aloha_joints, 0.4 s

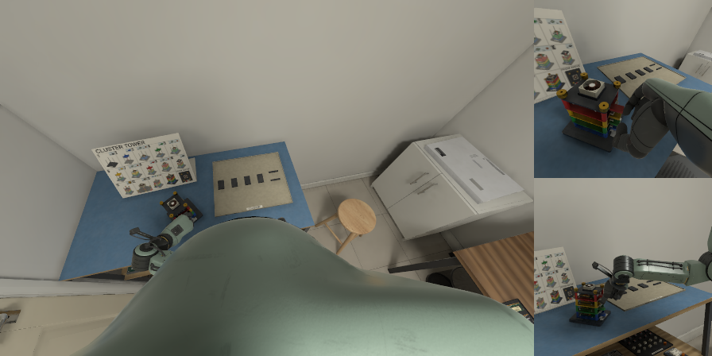R joints -63 4 95 -45 -94 123, 439 333 108, 38 27 -88, 57 -82 -1, 9, tips 22 36 129, 23 76 131, 8 53 89, -13 48 80. Torso joints 826. Base. Camera 96 -14 941, 52 -11 -85, -20 -98 0
[-1.092, 0.069, 1.658, -0.780, -1.632, 2.140, 0.08, 0.022, 0.036, 0.129, 0.023, 0.076, 0.131, 0.008, 0.053, 0.089, -0.013, 0.048, 0.080, 0.826, 0.000, 0.000, 0.000]

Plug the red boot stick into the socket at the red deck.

[-1.083, 0.084, 1.643, -0.778, -1.622, 2.132, 0.08, 0.022, 0.037, 0.129, 0.023, 0.076, 0.131, 0.008, 0.053, 0.089, -0.013, 0.048, 0.080, 0.826, 0.000, 0.000, 0.000]
